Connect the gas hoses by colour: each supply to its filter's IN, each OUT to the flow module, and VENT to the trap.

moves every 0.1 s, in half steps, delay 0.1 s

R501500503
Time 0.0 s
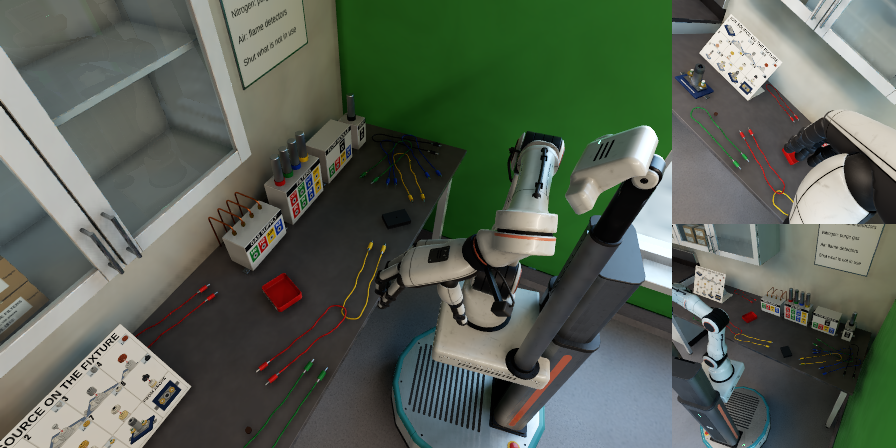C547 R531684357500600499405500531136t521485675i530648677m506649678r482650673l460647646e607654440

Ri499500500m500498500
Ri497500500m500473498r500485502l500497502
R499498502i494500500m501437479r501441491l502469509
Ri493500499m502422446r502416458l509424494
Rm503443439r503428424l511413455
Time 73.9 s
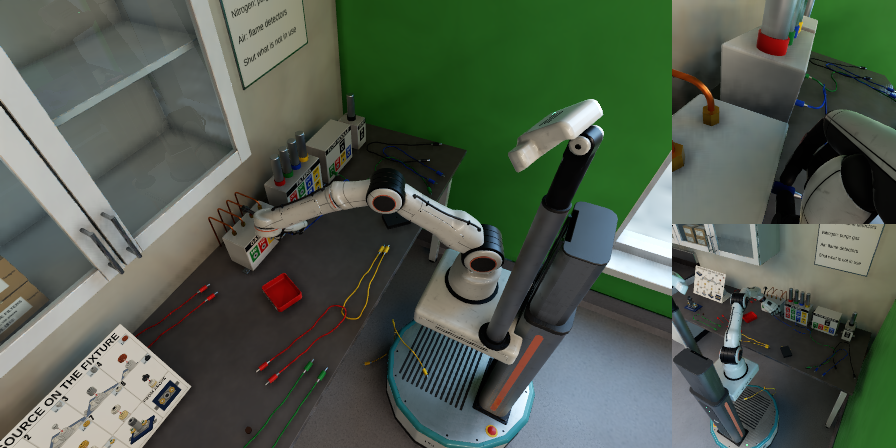C547 R426788507474595519558500581000t521554654i526581657m509564588r486562579l468560571e520687450

Rt509533479i508468476
Ri507468476
hold
hold
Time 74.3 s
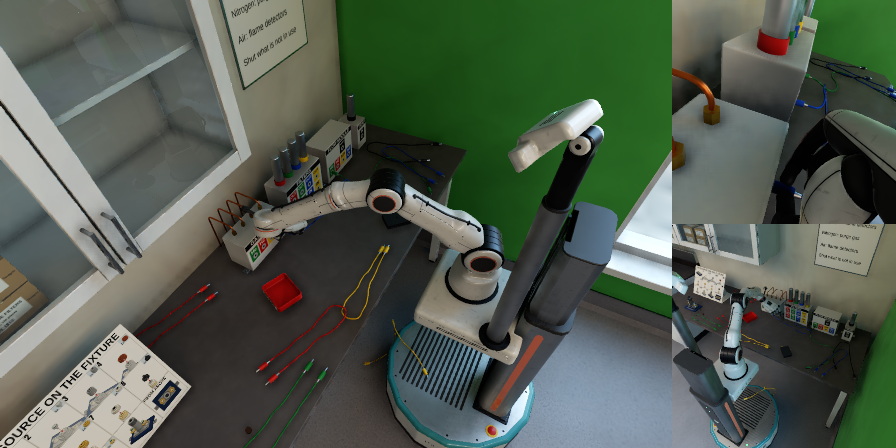C547 R426788507474595519558500581000t521554654i526581657m509564588r486562579l468560571e520687450

R497496505
hold
R494496506
R492496507
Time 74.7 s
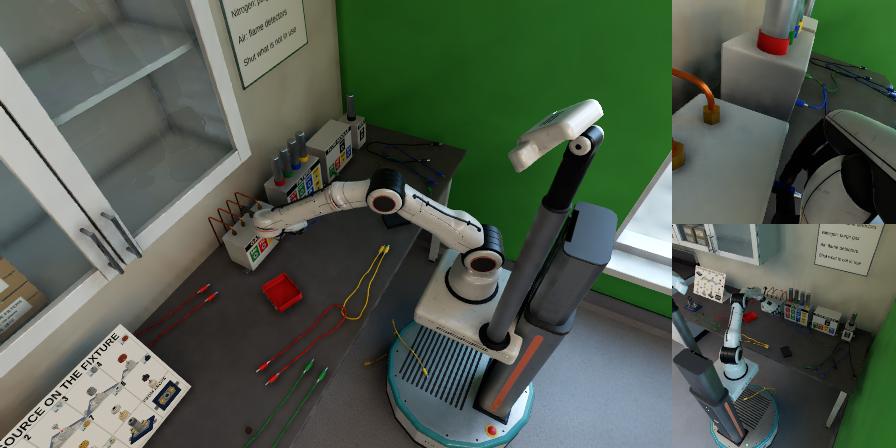C547 R426788507474595519558500581000t521554654i526581657m509564588r486562579l468560571e520687450

hold
R493496508
hold
hold
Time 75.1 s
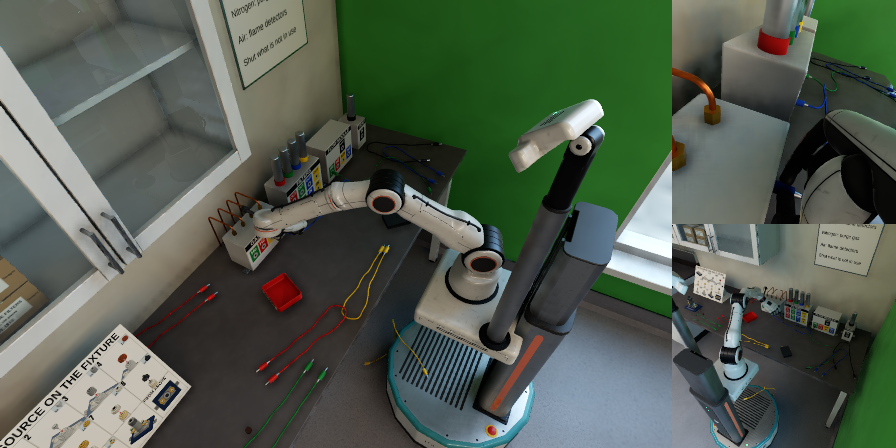C547 R425789507474595519558500581000t521554654i526581657m509564588r486562579l468560571e520687450

R497500510502490501500t506524487i505476485
R499506511502480504500t502507497i502492496
R500506509502486504500t500499500i500501500
R502506505t500499500
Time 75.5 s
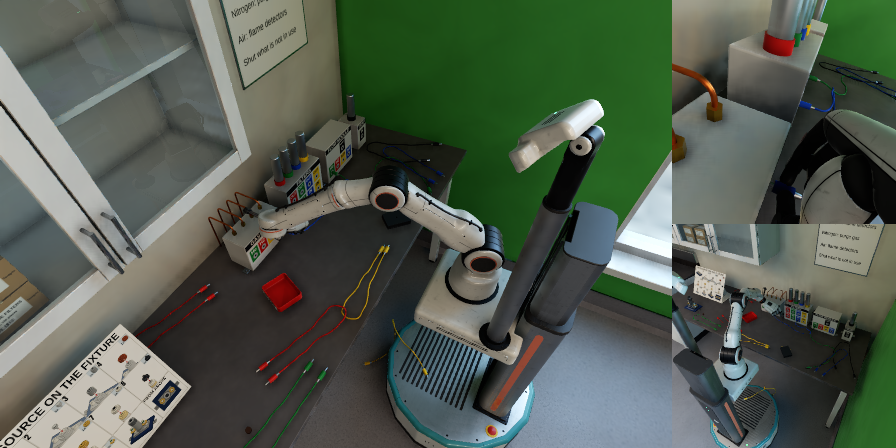C547 R425789508470594518551500586000t521552654i526581656m509564588r486562579l468560571e523684450

R510508499t500499500i499503500
R523508492t501498500i500502500
R533508487498500499500t501495500i499505500m500499503r500499502l500499502
R531504486t502495500i499505500m500498509r500498506l500498504
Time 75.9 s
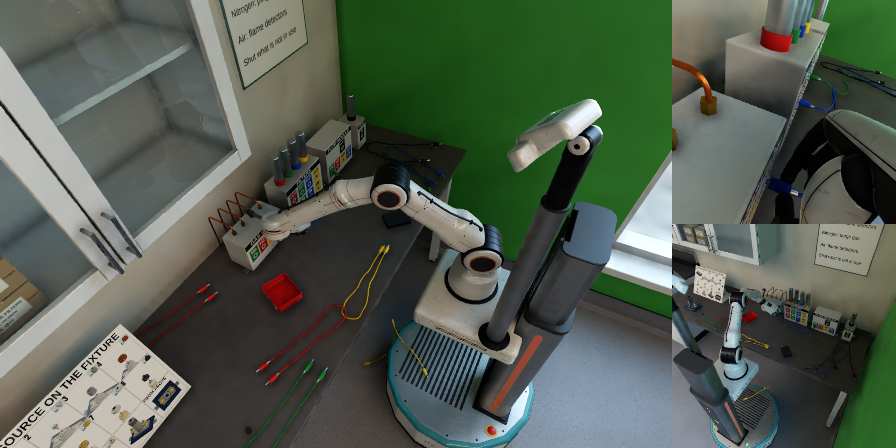C547 R428790507470594518551500586003t521549655i526584657m509564588r486562579l468560572e523682449

R521500491t503496500i500503500m500498512r500495507l501497508
Rt502499500m500498510r500497508l501498504
Ri500499500m500500508r500500506l501498507
Rr500501505l501499506
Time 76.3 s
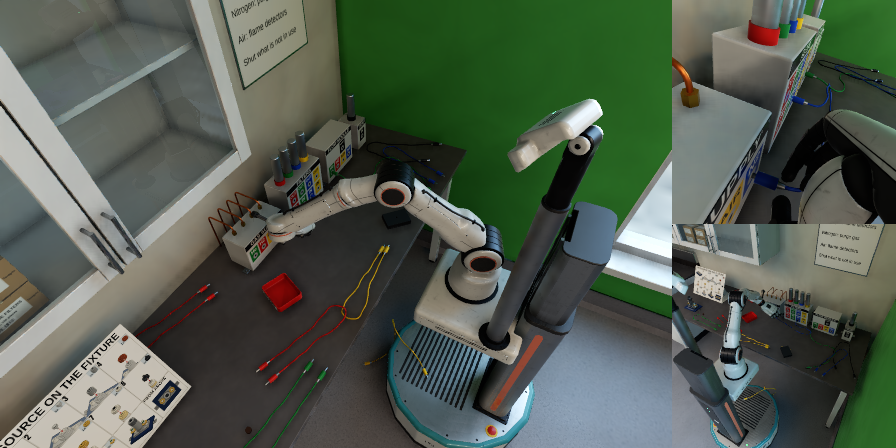C547 R431791505470594518551500586007t524546654i525588657m509561602r486557588l469556579e526680449

Rt501504500i500497500m499501504r500500505l501499506
Rt500505500i500495500
Ri500495500
Rt500503501i501494500
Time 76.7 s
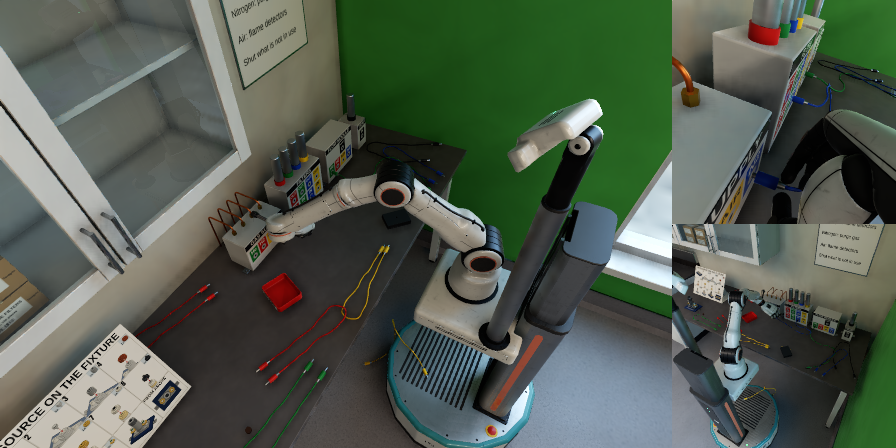C547 R431791505470594518551500586001t524550654i525584657m509562605r486558593l470555585e526680449

Rt500502500i501494499
Rt500503500i501494499
Rt500503500i500494500
Rt500504500i499500500
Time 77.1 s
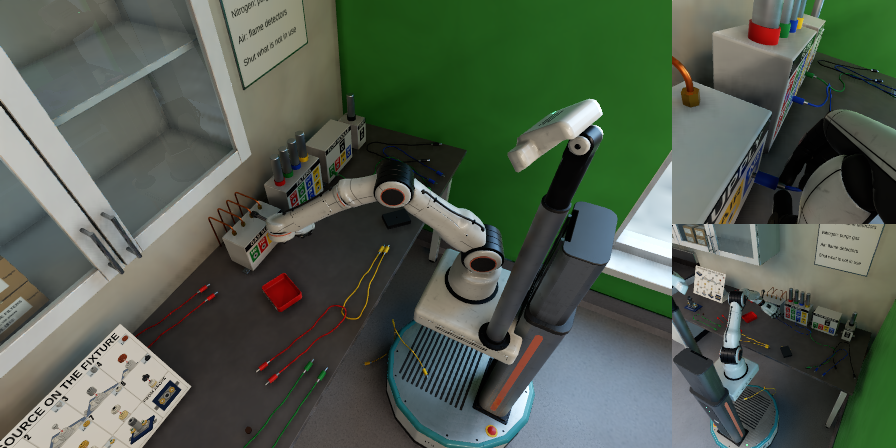C547 R431791505470594518551500586000t524553655i526579657m508562605r486558593l470555585e526680449

Rt500504500i500501500
Rt502512494i503487493m500500498r500500499l501500498
Rt504523486i506475484m500499495r500500496l501500496
Rt506532478i507466475
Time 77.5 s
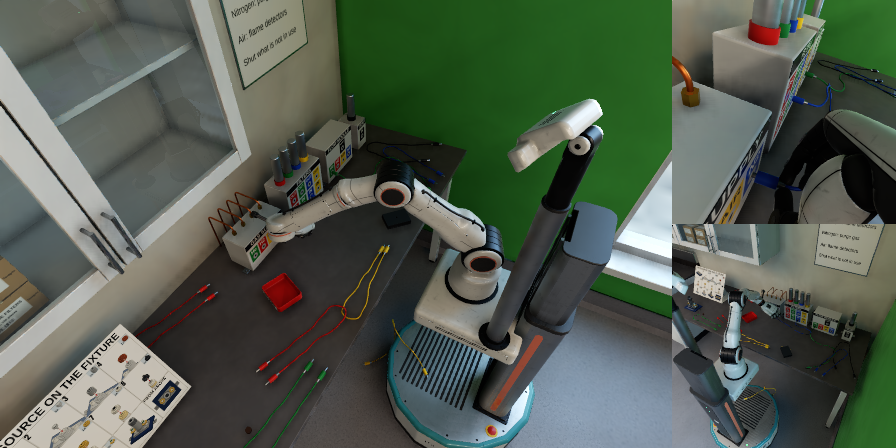C547 R431791505470594518551500586000t525556654i527578657m509562605r486557593l470555584e526680449

R500498500i507468476m500500495r500500496l501501496
R493496501t505531480i507469478m500500495r500500496l501501496
R485494503t505530481r500500496
R476492505m500500496r499501496l500501497
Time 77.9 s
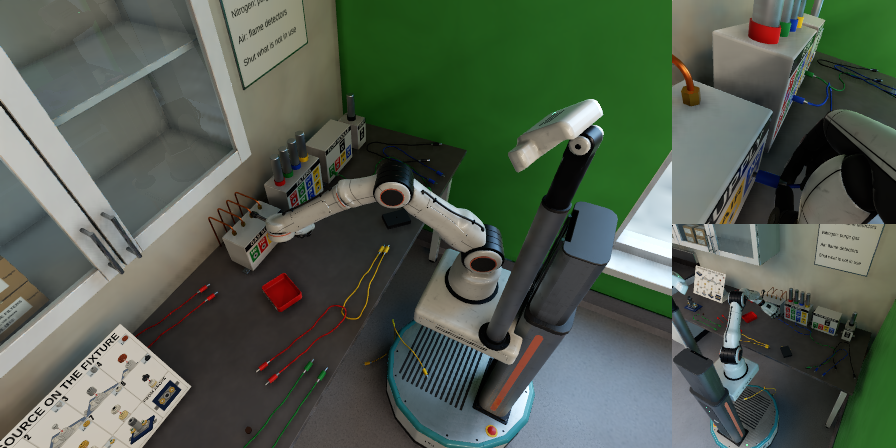C547 R431791505470594518551500586000t525557652i526576655m509562597r486557587l471556578e525681449

R471492507m500500496r499501496l500501497
R467494506m500500496r499501496l500501497
R464492507m500500496r500501496l500501497
R470490508m500501496l500501497
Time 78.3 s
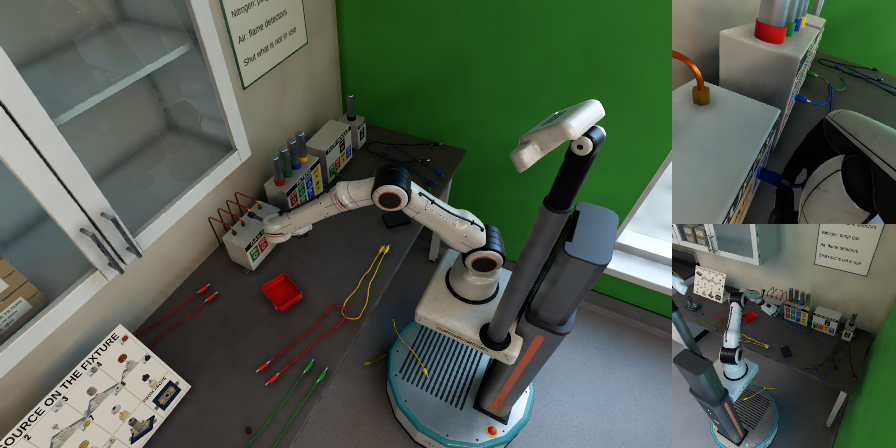C547 R428792505471594518552500585000t525558652i526577655m509562593r486558583l470558575e523683449

R473486508r500502498l500501498
Rm500502498l500501499
Rr499502499
R475486507t505528482i507469479
R492486507t503519489i505478487m500500503r500500502l501499502
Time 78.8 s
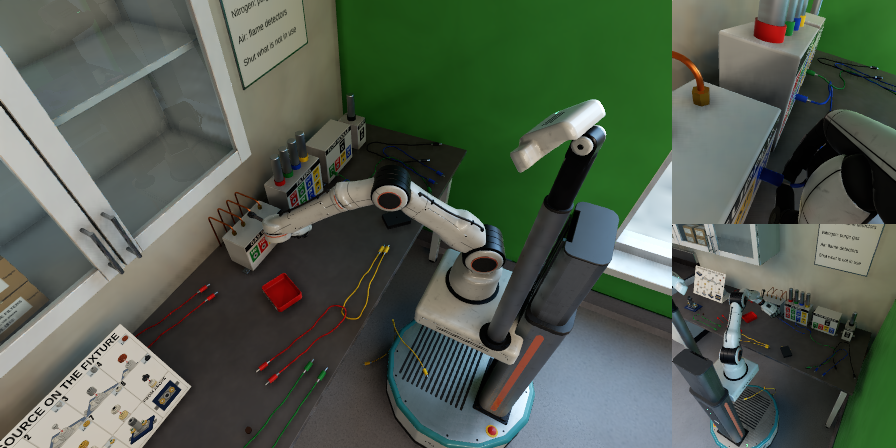C547 R428792505470594518552500585000t525558652i526577655m509564589r486560580l469559572e523683449

R509484505t501501498i501496497m500500506r500499505l502497507
R510486503t500489502i499510501m500496512r500499509l501497510
R505486503t499487502i498512501m500499512r500498506
R507466499t500487502i498513501r500499503l500499505
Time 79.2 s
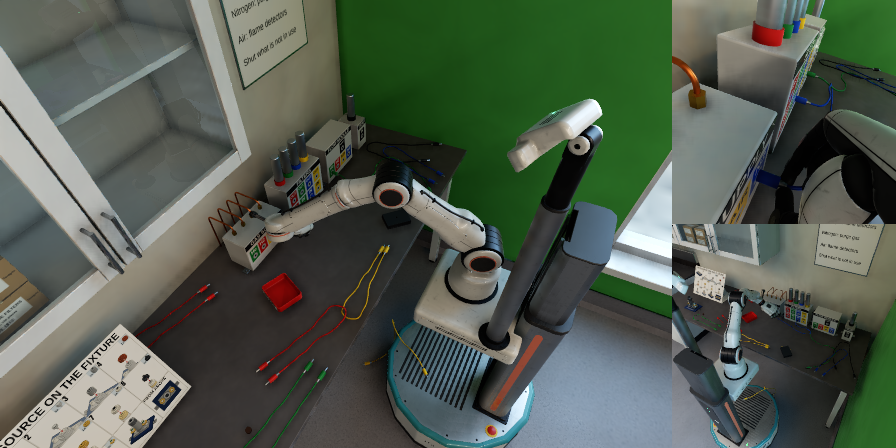C547 R429790506469594518551500586000t525552653i526581655m509561598r486559587l470556580e525680449

R518446492t500494501i499506501m500502505r500500503
R546434476500498500500t500499500i500501500m500500503r500500503l501500502
R576436463500494500500t500502500i500498500r500500503
R595450455502492501500r500500502
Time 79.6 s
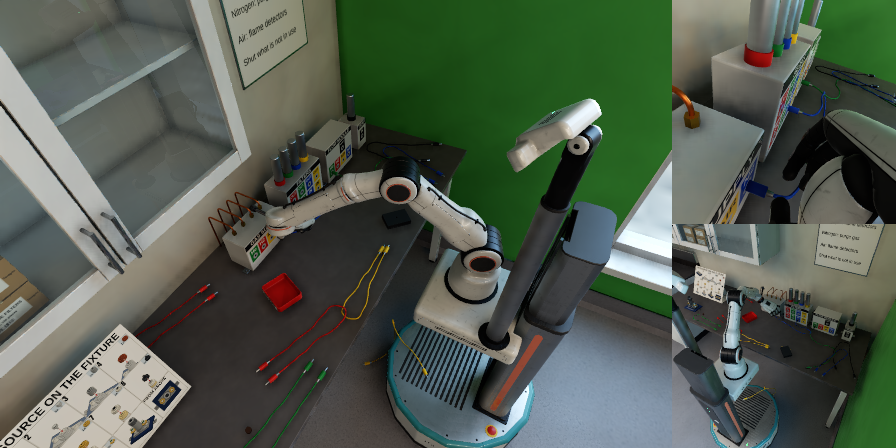C547 R434781503470594518550500587012t524543655i525590657m509562605r486558591l469555584e531674447

R607466453502490501500r500499502
R609478449500488500500
R608482451500488500500
R593486458500490500500r500500501
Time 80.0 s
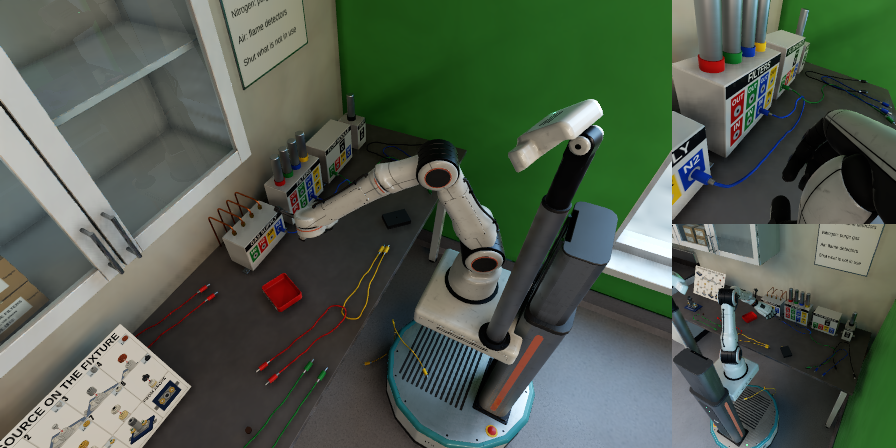C547 R459772491466593516542500591009t524545655i525589657m509562606r486557593l470556585e559656441

R571490469500492500500
R541496484
hold
hold
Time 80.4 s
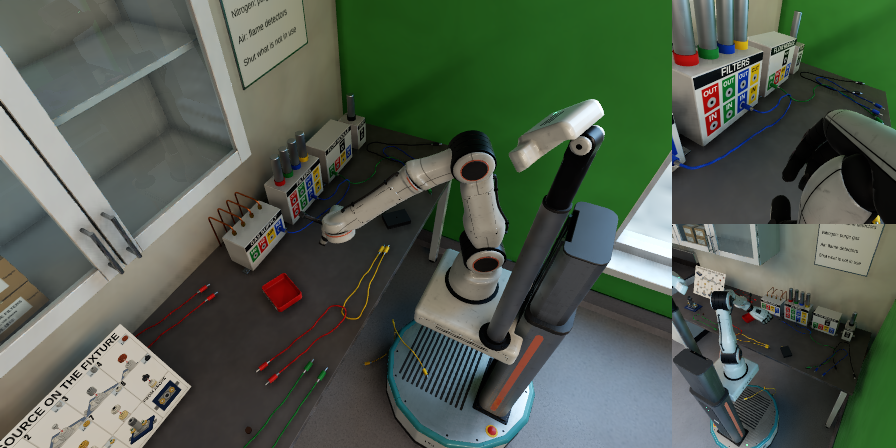C547 R471770485464592515537500593009t524545655i525589657m509562606r486557594l470556585e569652439

hold
hold
R503498499
B498500500
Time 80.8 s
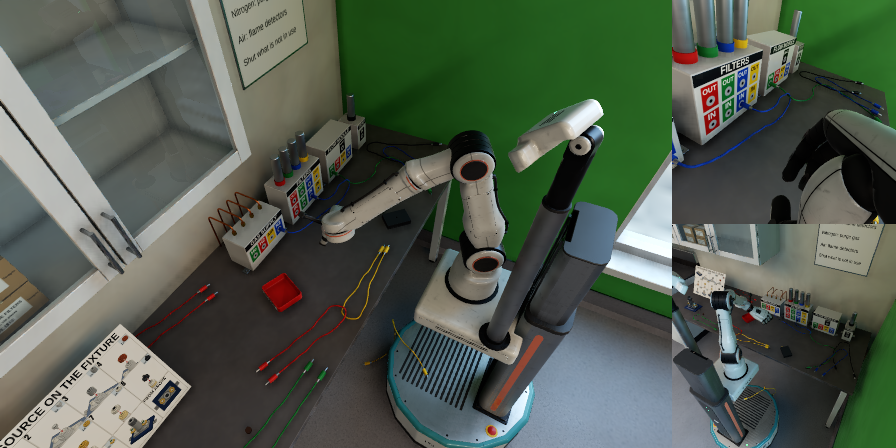C547 R471770485465593514537500593009t524545655i525589657m509562606r486557594l470556585e569652439

B492500500
B483500500
B473500500
B465500500
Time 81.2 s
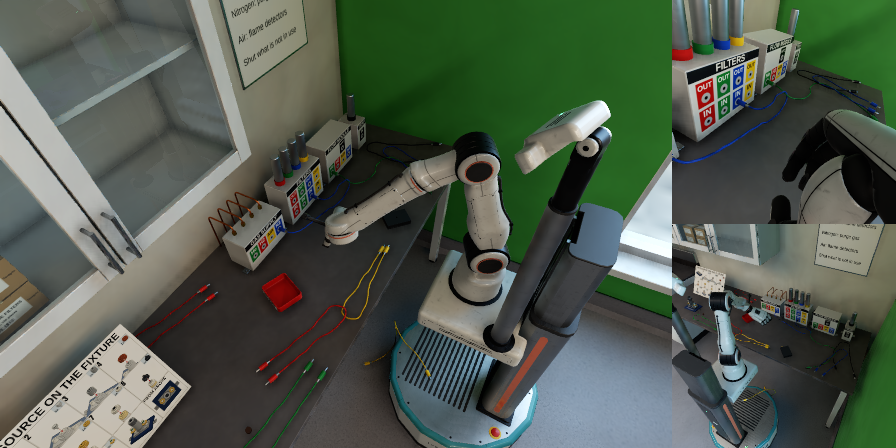C547 R475770483465593514537500593009t524545655i525589657m509562606r486557594l470556585e572652437

B457500500
B451499500
B445499500
B440500500
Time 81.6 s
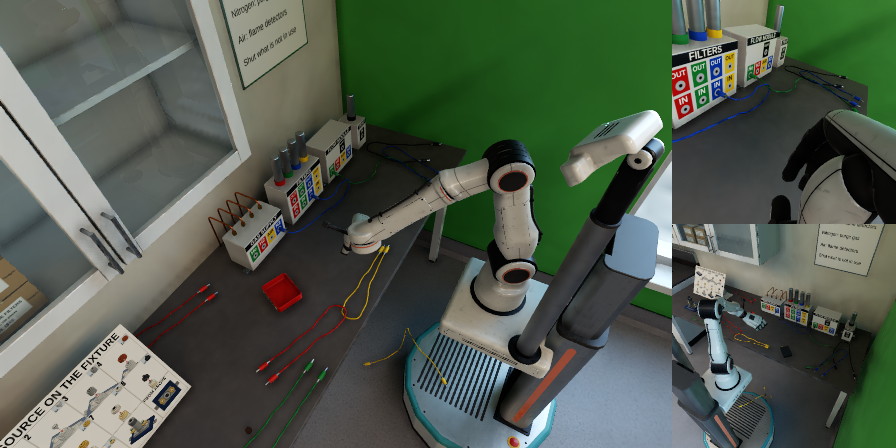C547 R495770471465593514537500593009t524545655i525589657m509562606r486557594l470556585e593652425

B435500500
B433500500
B431499500
B432499500
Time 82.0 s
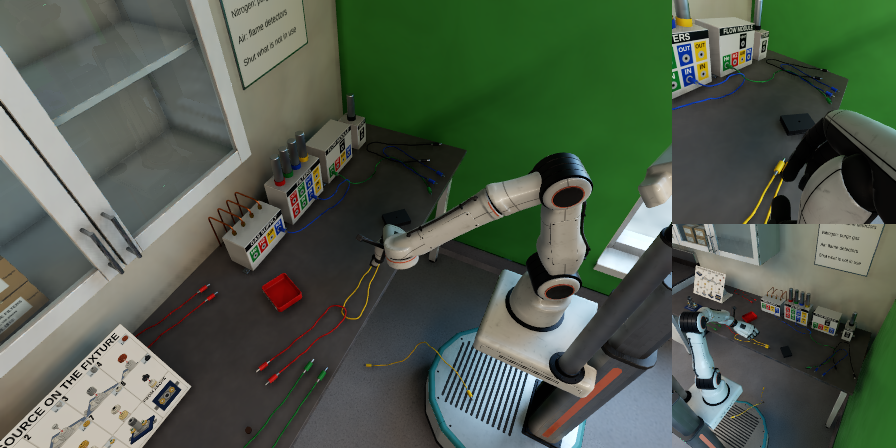C547 R517770458465593514537500593009t524545655i525589657m509562606r486557594l470556585e612652414

B432500500
B434500500
B436500500
B441499500
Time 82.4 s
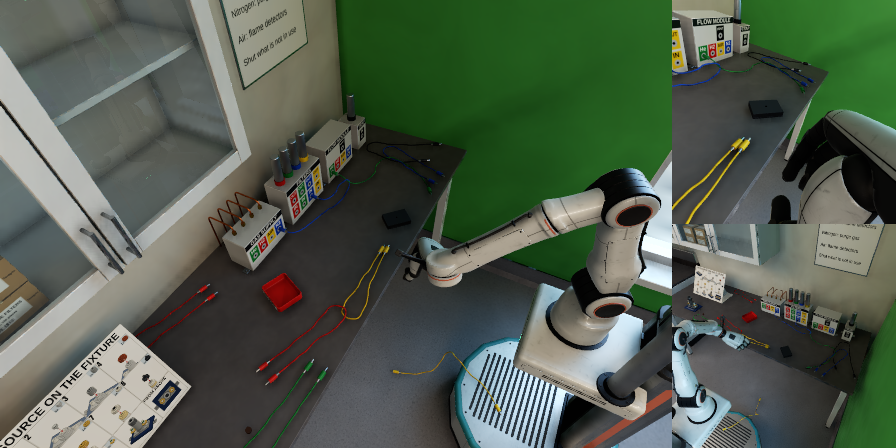C547 R543770444465593514537500593009t524545655i525589657m509562606r486557594l470556585e638652399

B447500500
B452500500
B459500500
B467499500
